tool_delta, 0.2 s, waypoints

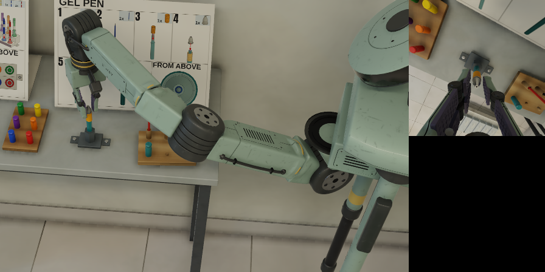R -201 1210 1207, 0 100 0, 90 0 43, 20. Camera 1341, 5 73 68, 100 -7 0

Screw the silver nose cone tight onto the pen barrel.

R500500500500500500500
